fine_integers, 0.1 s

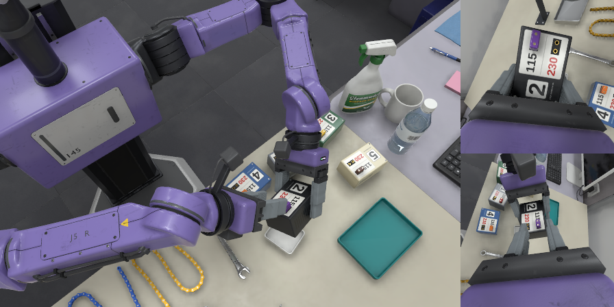R 525 197 284, 13 74 -66, 82 30 50, 36. L 540 266 190, 58 -48 -66, -82 -29 -50, 75. Camera 674 32 897, -39 24 -89, 59 81 -4
52496,19716,28419,-12966,-22994,-11275,3600,53951,26602,19027,-21621,18571,-12879,7450

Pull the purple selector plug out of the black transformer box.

52677,20676,27446,-12947,-23002,-11331,3600,53887,26565,19298,-21613,18556,-12944,6436
